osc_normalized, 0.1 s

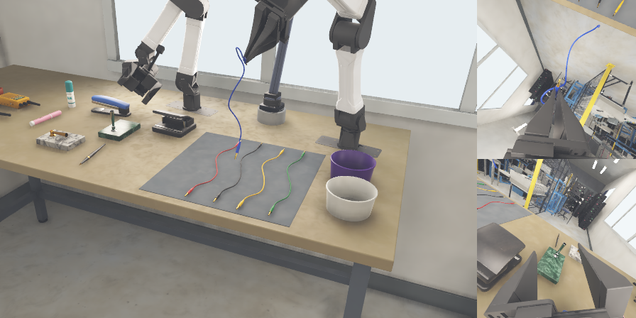R 267 -358 980, 92 36 -13, 36 -68 64, 75. L 495 161 1192, 77 -28 -58, 2 91 -41, 5. Camera 1333 607 1433, -78 -43 -46, -50 87 3

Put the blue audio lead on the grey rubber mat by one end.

[0.000, 0.000, 0.000, 0.000, 0.000, 0.000, -1.00, 0.036, -0.144, 0.004, -0.106, 0.029, 0.025, 1.00]
